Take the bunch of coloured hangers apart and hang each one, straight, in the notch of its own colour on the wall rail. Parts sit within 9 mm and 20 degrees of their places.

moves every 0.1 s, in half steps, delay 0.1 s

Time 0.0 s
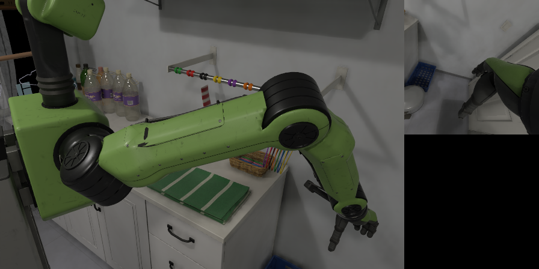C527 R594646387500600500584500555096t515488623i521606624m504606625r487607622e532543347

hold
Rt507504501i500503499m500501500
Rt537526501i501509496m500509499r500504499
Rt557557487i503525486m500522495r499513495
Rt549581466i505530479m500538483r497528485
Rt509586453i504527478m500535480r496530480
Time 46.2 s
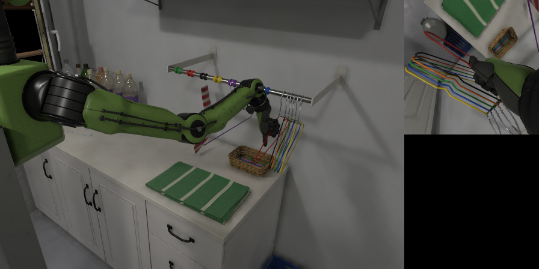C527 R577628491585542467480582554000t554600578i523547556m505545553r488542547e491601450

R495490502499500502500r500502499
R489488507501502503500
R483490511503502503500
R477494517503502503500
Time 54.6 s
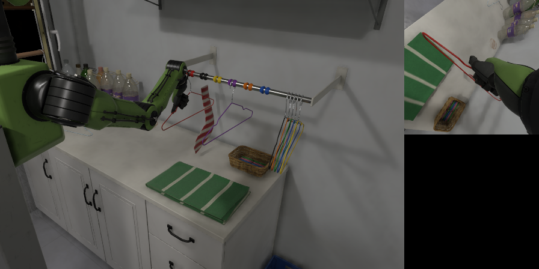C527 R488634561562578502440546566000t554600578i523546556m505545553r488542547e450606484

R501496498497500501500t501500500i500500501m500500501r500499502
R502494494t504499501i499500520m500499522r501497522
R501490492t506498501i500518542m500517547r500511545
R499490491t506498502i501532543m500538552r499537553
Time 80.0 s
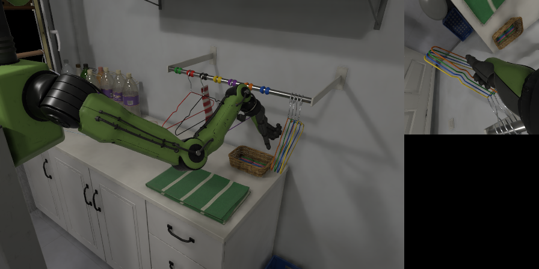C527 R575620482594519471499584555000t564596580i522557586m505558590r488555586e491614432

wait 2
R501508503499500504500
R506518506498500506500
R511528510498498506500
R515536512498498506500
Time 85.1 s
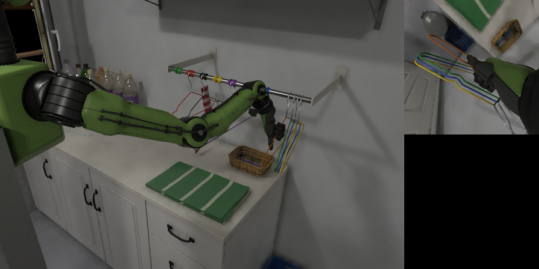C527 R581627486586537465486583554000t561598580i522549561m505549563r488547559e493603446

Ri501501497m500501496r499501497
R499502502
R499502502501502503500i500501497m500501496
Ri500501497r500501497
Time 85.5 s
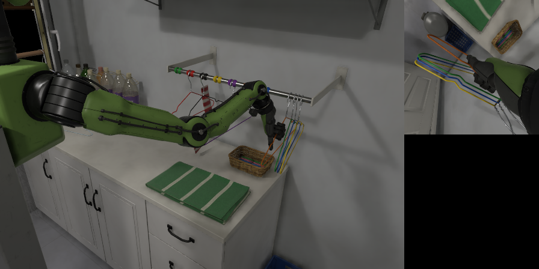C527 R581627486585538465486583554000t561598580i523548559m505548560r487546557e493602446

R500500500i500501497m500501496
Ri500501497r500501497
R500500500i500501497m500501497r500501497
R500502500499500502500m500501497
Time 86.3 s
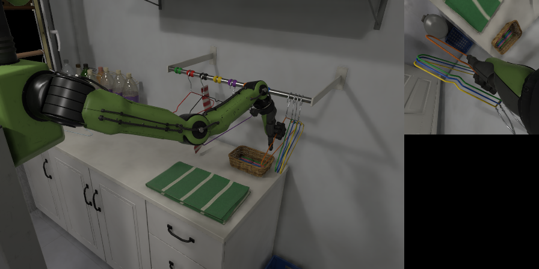C527 R582628486584540464484582555000t561598580i523547556m505545554r488544553e493601447

Rr500501497
hold
Rr500501497
hold
R499502502499500502500r500501497
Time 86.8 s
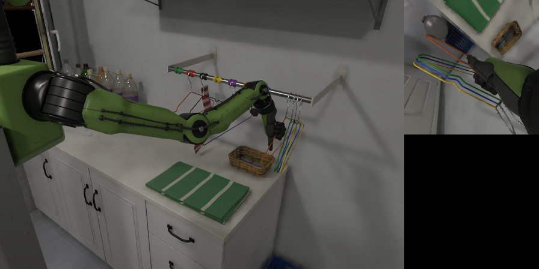C527 R581628486584541464484582554000t561598580i523547556m505545554r488543551e493600448

hold
Rr499501497
hold
Rr500502498
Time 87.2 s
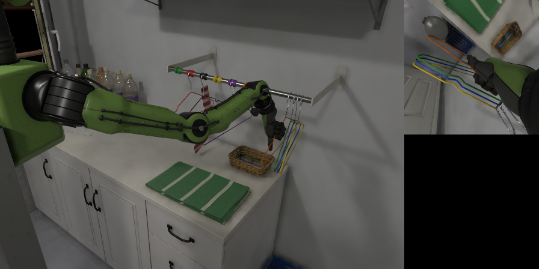C527 R581629486584541464483582554000t561598580i523547556m505545554r488542549e493600448

R500500500r500502498
hold
hold
hold
R497496501499500502500
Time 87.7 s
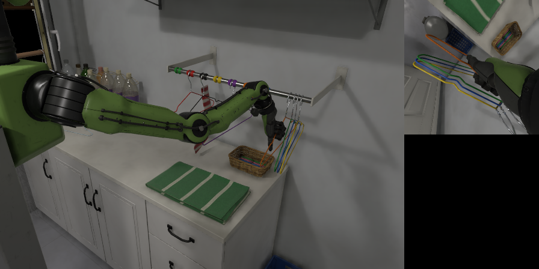C527 R582629486584541464483582554000t561598580i523546556m505545554r488542547e493600448

R496494501
R495490502501502503500
R492488506
R485492512501500503500
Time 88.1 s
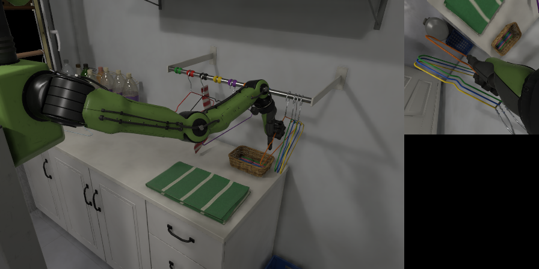C527 R581628486583542463482582554000t561598580i523546556m505545554r488542547e493599449

R479498518
R473500522502498501500
R468498525502498501500
R462498529501498503500
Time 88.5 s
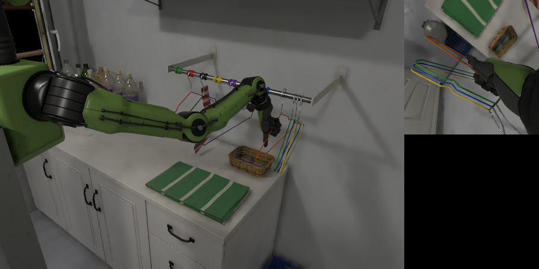C527 R577627490583544464481581555000t561598580i523546556m505545554r488542547e492600450

R460496530503498503500
R470488526503498503500
R487478519
R501474515503498503500
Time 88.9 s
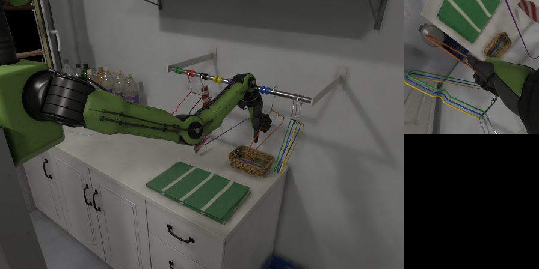C527 R569626496582546467478580556000t561598580i523546556m505545554r488542547e489603452

R508478513503498503500
R511482517503498503500
R512488519503498503500
R512496519502496505500
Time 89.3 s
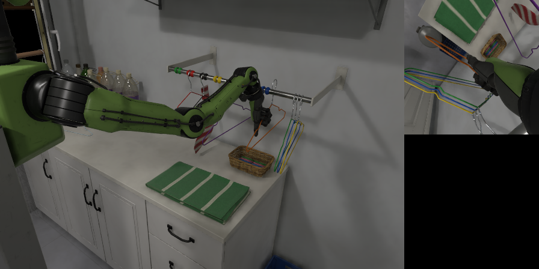C527 R570621499582548469475578557000t561598580i523546556m505545554r488542547e490598456

R512504519502496505500
R510514518503498503500
R507522515503498503500
R505528510
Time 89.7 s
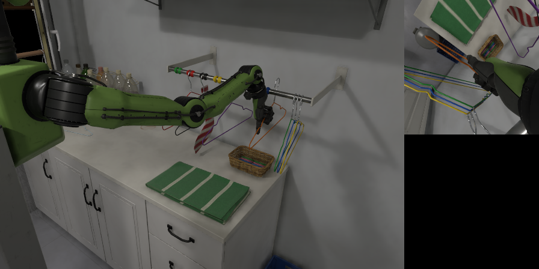C527 R573622503581552472472576558000t561598580i523546556m505545554r488542547e490591459

R504532508
R501536503
R498538499
R496542494499502497500
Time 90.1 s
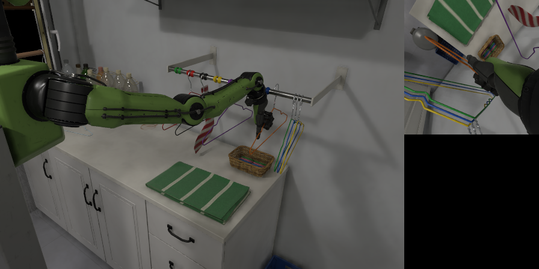C527 R574629504580553472471576559000t561598580i523546556m505545554r488542547e490591460

R492546493
R483546500
R474542514
R462532531501498503500
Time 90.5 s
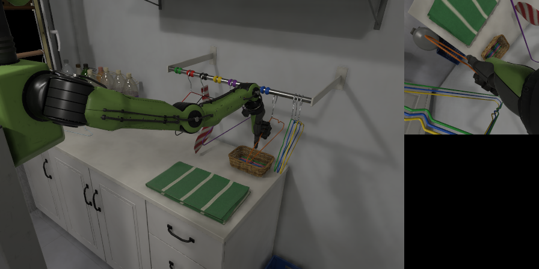C527 R572639503581552471472576558000t561598580i523546556m505545554r488542547e488597459

R451522544502496507500
R442508550504496508500
R439500548504498506500
R447490537505498504500
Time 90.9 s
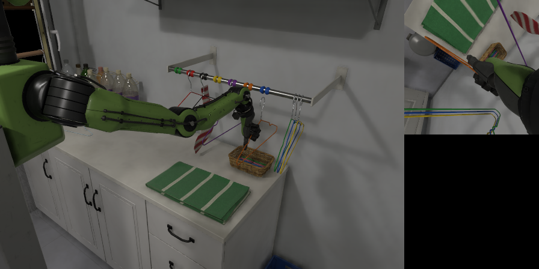C527 R562644512579555474468574559000t561598580i523546556m505545554r488542547e484602462

R458482523
R469484515
R480488510502500501500
R490492505
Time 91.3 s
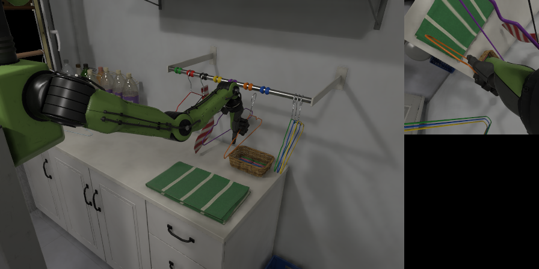C527 R552641518579557476466572560000t561598580i523546556m505545554r488542547e480606463

hold
hold
hold
hold
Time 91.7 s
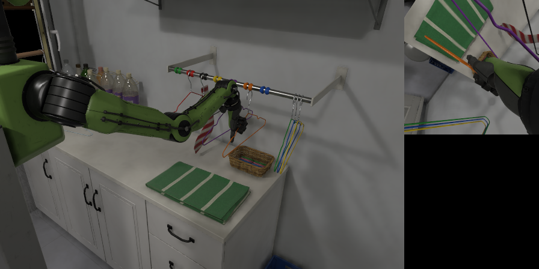C527 R551641518578557476466572561000t561598580i523546556m505545554r488542547e479607463

hold
R501490504502502501500
R504480508
R505468510503502503500
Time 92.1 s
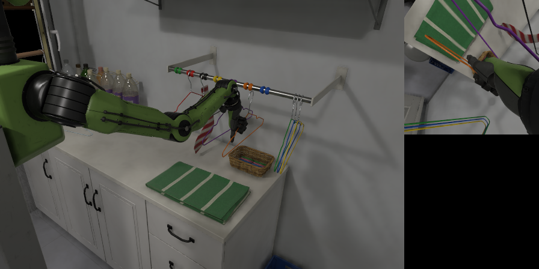C527 R551640519578558476466571561000t561598580i523546556m505545554r488542547e479606463

R505460510
R503458510
R502460505502500501500
R502462501
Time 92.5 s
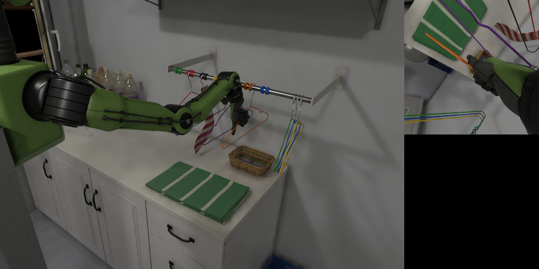C527 R552632521577559476466570562000t561598580i523546556m505545554r488542547e481600466

R499464497
R496468494
R493474491
R490482486498502499500
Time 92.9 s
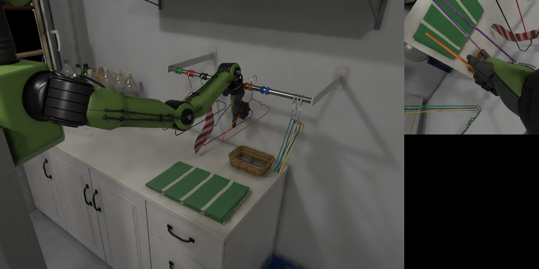C527 R552625520577559476466570563000t561598580i523546556m505545554r488542547e482598467

R489486483499502497500
R488494481499502497500
R488502481499502497500
R488510481499502497500
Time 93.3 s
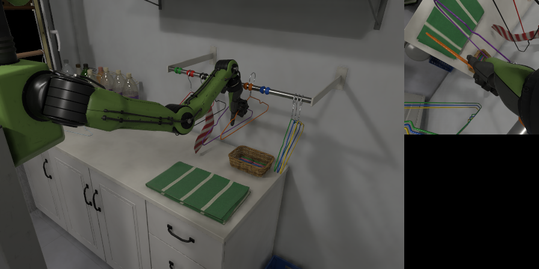C527 R550622517578558475467571563000t561598580i523546556m505545554r488542547e481601464

R489516483
R491520488498500499500
R493524491498500499500
R496526494
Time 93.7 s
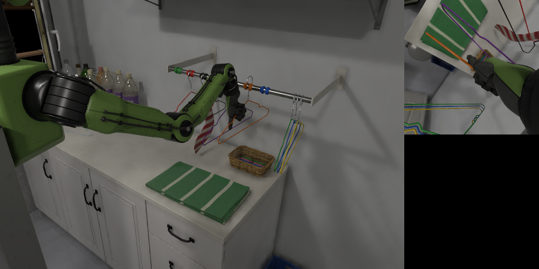C527 R547625514578556474469572562000t561598580i523546556m505545554r488542547e481607461

R499526497
R498522499
R497514501500500500500
hold
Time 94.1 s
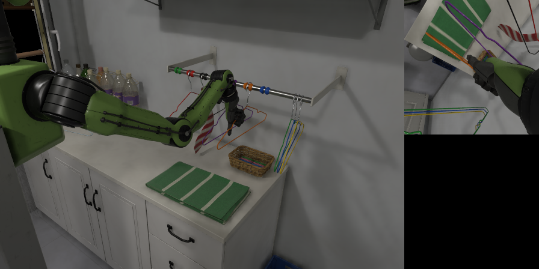C527 R547630513578556473469573562000t561598580i523546556m505545554r488542547e480610460

R500502500
hold
hold
R500494500498498499500i500501498m500501497r500501498
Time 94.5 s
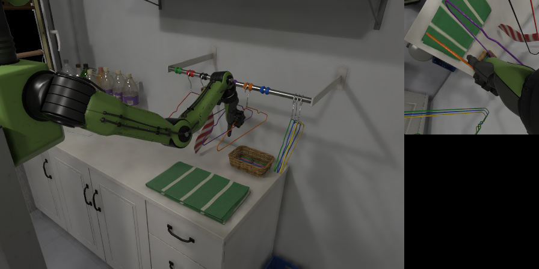C527 R547631513578556473470573562000t561598580i523546556m505545554r488542547e480610460

R499490497498496499500i500498509m500498510r501497510
R497488497499496497500t501499500i499507532m500506536r501502535
R495488496t503498500i500528546m500534555r500526554
R495486496i500536537r499535545
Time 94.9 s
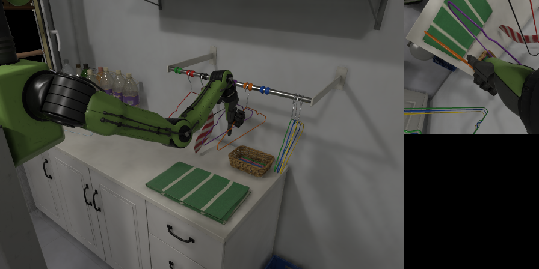C527 R547629513579555474469574560000t561597580i523544568m505542567r489538560e480610459

R492486499i501527516m500528519
R479484505501500503500i501512504m500514505r499514506
R469480510504498501500m500508502r499509502
R465476509508498494500
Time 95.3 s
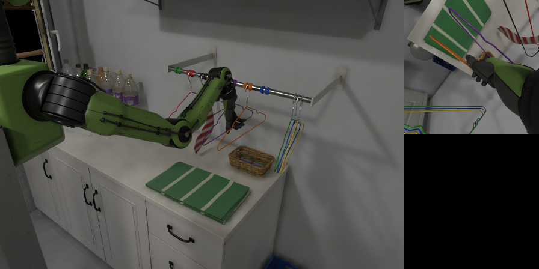C527 R544626513579555475468573560000t564596580i523579605m505579610r487572605e479610460

R470476502515498488500i500501500
R472472488522500480500
R474466476526502475500
R473466467527502478500
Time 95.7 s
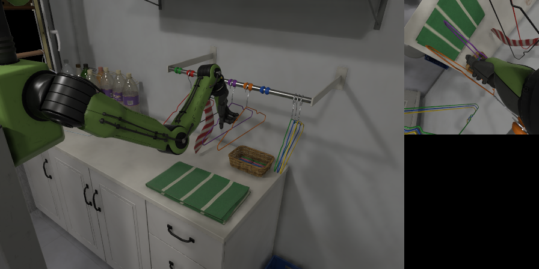C527 R538621514584551481474569568000t564596580i523580605m505584611r487578606e477617456

R474470465524502481500
R484482480515502488500
R496494492
hold
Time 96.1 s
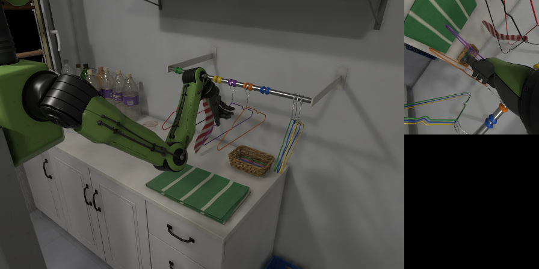C527 R533614508590541488484559579000t564596580i523581605m505584611r487578606e476624446

hold
hold
hold
R499498497
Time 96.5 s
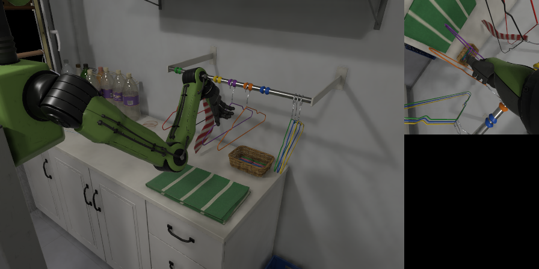C527 R533614508590541488484559579000t564596580i523581605m505584611r487578606e476624446

hold
hold
hold
R508494490499500497500i500480486m500478485r501480486
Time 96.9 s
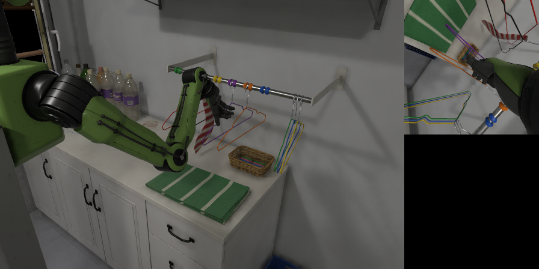C527 R533614507590541487484560579000t564596580i523581605m505584611r487578606e477624446

R517488481498502495500i500494495m500494495r500494495
R531484471494504492500t499501500i500496498m500495497r500496498
R545486461491506490500t497501500i499496497m500496497r500496497
R564498457484508490500t496502499i500495496m500494496r500495497
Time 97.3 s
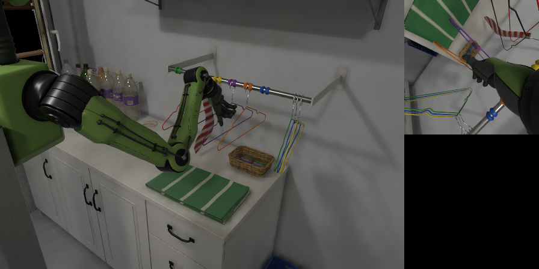C527 R537612504592537485488562578000t564596580i523571599m505573604r487569600e479623443

R578510453479508493500i500494496m500494495r501495496
R583518455479506495500t495502499i500495495m500494495r501495496
R585522456479506495500i500495495m500495495r500495496
R585524456479504495500t496502499m500496496r500497497
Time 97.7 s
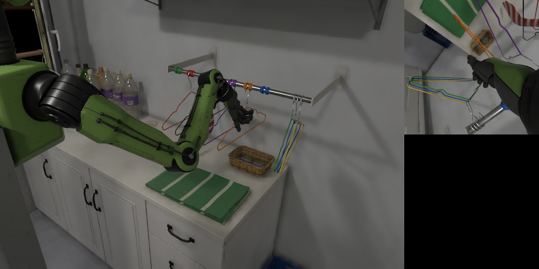C527 R552613494592529476495573569000t559598579i523563593m505564598r488561595e486619438

R583524457480502495500t497501499i500497497m500497497r500497497
R572522464485500495500m500497497
R559518472489500496500i500498497m500498497r500498498
R543514479492498497500t499500500i500498498m500498498r500498498
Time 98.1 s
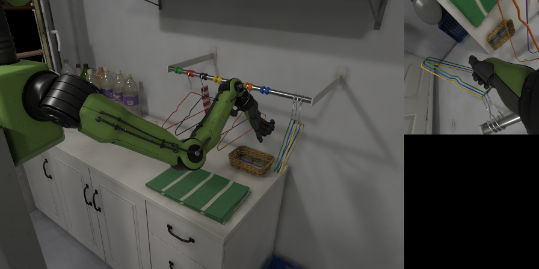C527 R570618484593522470499582558000t555600578i523559588m505559593r488557590e490614433

R528510486495498496500i500499498m500498498
R515504493t510496502i500500499m500500499r500498496
Rm500501500r500499497
hold
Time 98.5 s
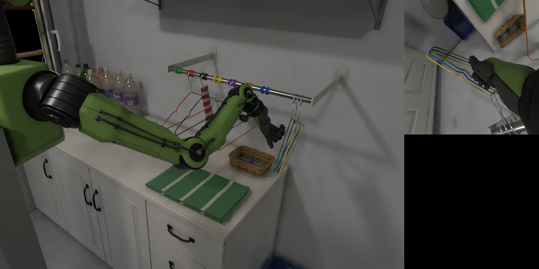C527 R578620481593519470501584554000t556599578i523557586m505557590r488555588e492613432

hold
hold
hold
R497502501
hold
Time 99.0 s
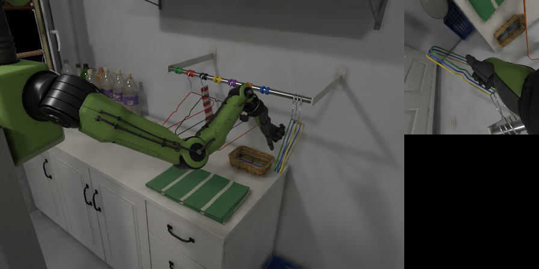C527 R578620481593519470501584554000t564596580i523557586m505559591r488554586e492613432

hold
hold
R503508503499500504500
R509520505498500506500
R512530508498498506500
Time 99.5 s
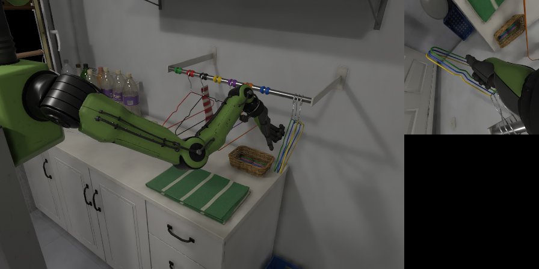C527 R578621481593520470500584554000t564596580i523557586m505559591r488554586e492613433

R516534510498498506500
R518530508499498504500
R518524504499498502500
R518514498
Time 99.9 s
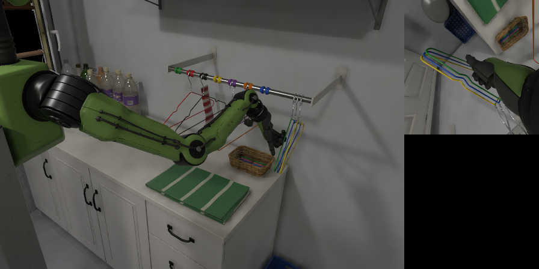C527 R581628483593523470496585553000t564596580i523557586m505559591r488554586e491612436

R517502495
R513492494
R506486496501500498500
R501482498
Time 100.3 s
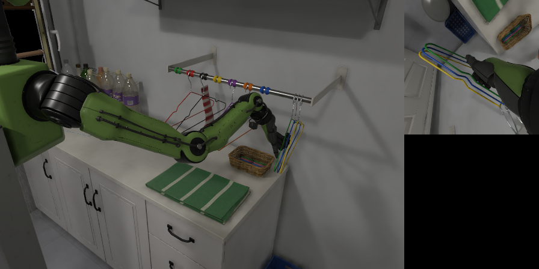C527 R585629482593523470496585553000t564596580i523557586m505559591r488554586e492610437

R498482499500500500500
R496480501499502502500
R493480502501502503500
R490484505503504503500
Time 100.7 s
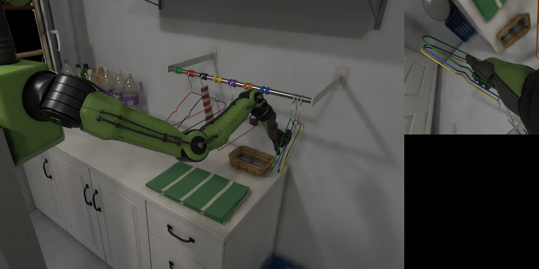C527 R585625481593523470496585553000t564596580i523557586m505559591r488554586e493609437

R485488505504506506500
R485490505504506508500
R490494505502504505500
R493498502
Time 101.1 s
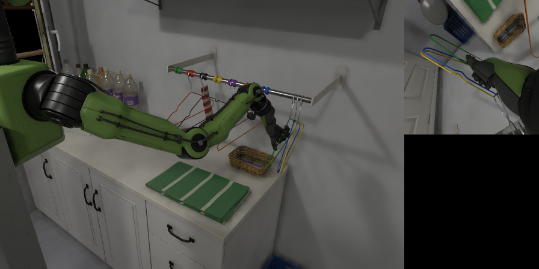C527 R582622482590527467495584555000t564596580i523557586m505559591r488554586e493608439

hold
hold
hold
hold
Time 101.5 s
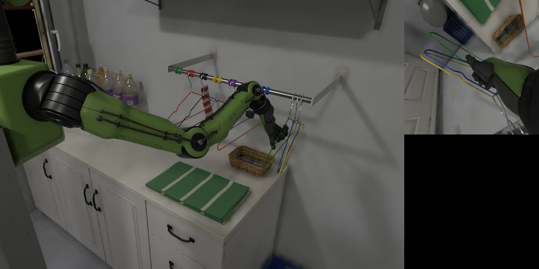C527 R581622483590528466495583555000t564596580i523557586m505559591r488554586e493608439

hold
hold
R502500501499500502500i500495491m500495490r500495491
R504502501501502504500i500494490m500493488r500494489
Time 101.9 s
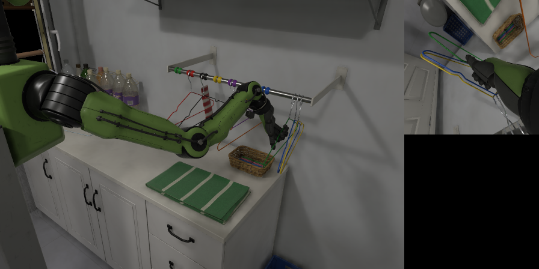C527 R581622483590528466495583555000t564596580i523557586m505559591r488554586e493608439

R505506504501502504500i500494489m500493488r500495488
R505508504498500506500i500495489m500494488r500495488
R505508504498500506500i500501500m500501500r500501500
R506506502500502506500t499501500i500500499m500500499r500500499
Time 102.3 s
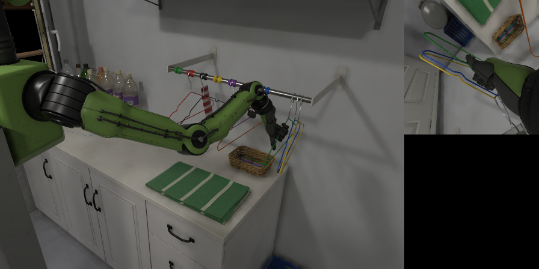C527 R582624483589531465492583555000t564596580i523550572m505550575r488547571e493606441

R504506501t497502500i500500499m500500499r500500499
R503504503499500504500t496502499i500500498m500500498r500500498
R501504503t498501500i500500497m500500497r500500498
R501502503499500502500t498501500m500500497r500500498
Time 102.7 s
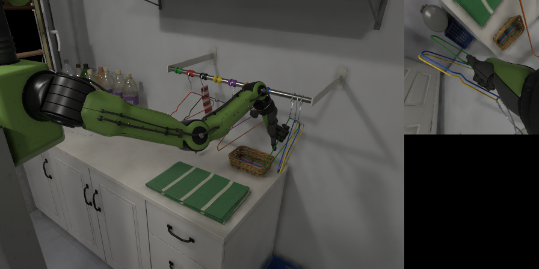C527 R583625483587534465490583554000t562597579i523550571m505550573r488547569e493603444

Rt497501499i500500497m500500496r500500497
R500500500499500502500t498501499i500500497m500500496r500500497
R500502500t498501499i500500497m500500496r500500497
R499502502t497501499i500500497m500500497r500500497
